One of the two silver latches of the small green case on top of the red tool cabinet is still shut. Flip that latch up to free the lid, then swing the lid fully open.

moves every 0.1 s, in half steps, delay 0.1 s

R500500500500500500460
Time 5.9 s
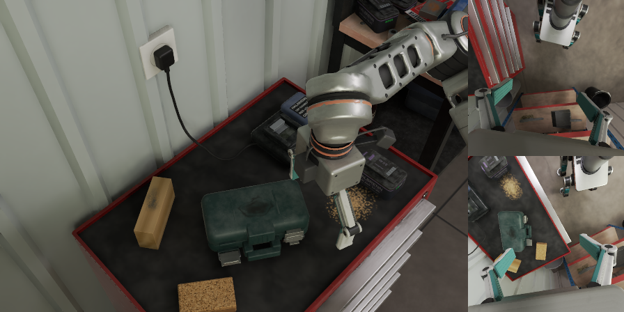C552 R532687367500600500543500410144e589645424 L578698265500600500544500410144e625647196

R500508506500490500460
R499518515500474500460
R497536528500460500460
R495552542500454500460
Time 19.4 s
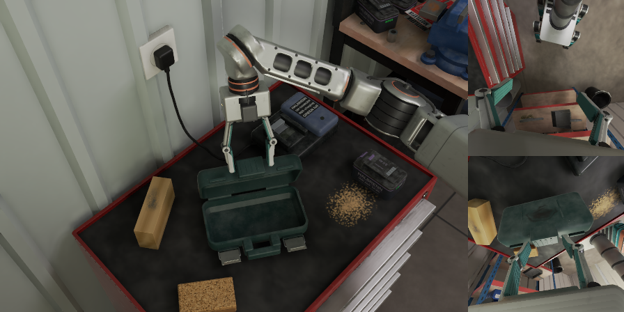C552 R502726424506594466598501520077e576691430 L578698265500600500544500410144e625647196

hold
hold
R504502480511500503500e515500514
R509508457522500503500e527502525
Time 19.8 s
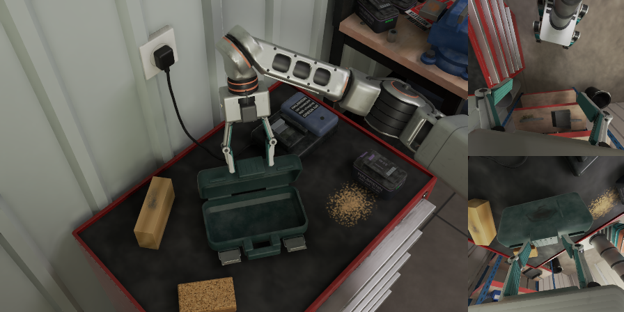C552 R502726424507594466598500520077e576691430 L578698265500600500544500410144e625647196

R514520439532500507500e536504528
R515532436532500507500e531504524
R509548455532500508500
R503554482532500507500
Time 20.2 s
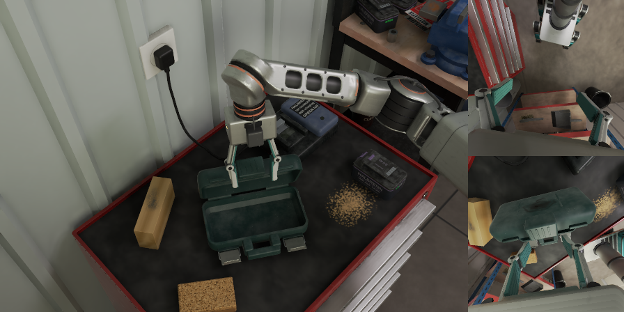C552 R504729415504599484598500521077e581691434 L579698265500600500544500410144e625647196

R497544511530500507500
R494522533527500506500
R491502549521500506500
R489488556516500503500
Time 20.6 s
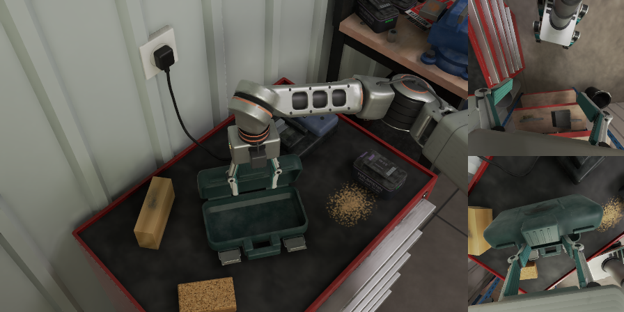C552 R504736417500600502598500520077e583692436 L578698265500600500544500410144e625647196

R486486561513500502500
R486492561513500502500
R486500561513500502500
R487504563514500504500
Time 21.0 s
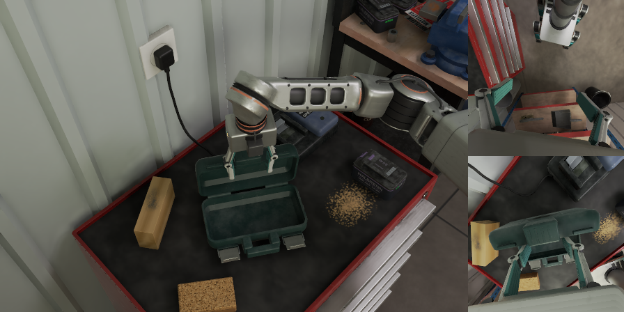C552 R502734427498600510598500521077e583691435 L578698265500600500544500410144e625647196

R487510563514500504500
R488514561514500504500
R491514549511500503500
R492510534509500501500
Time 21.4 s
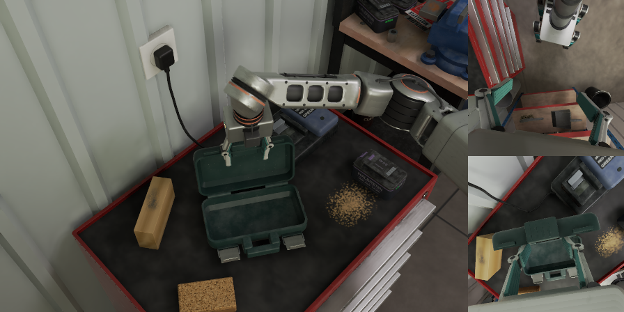C552 R499736437496598517598500521077e583692436 L578698265500600500544500410144e625647196

R496500514
R499488498
R502474487
R503464484
